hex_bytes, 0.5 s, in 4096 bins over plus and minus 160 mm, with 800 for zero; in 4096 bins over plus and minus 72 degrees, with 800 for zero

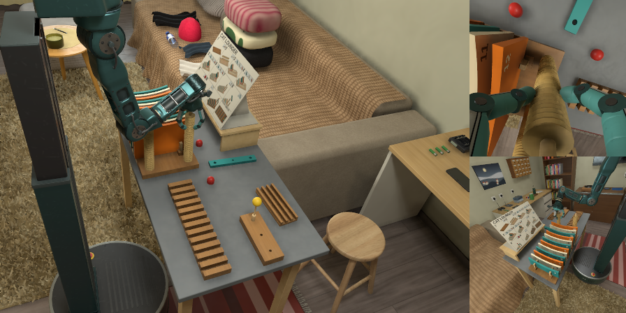R -68 1029 1333, 0 100 -1, 20 -1 -98, 32, tips 0 -25 151, 22 13 151, -20 12 151. Base. Camera 2014, 8 66 75, 99 -11 0

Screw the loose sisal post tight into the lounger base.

80A7FB7FE806806A7CC318006E288096C8D38D36AE8B28C6800800800
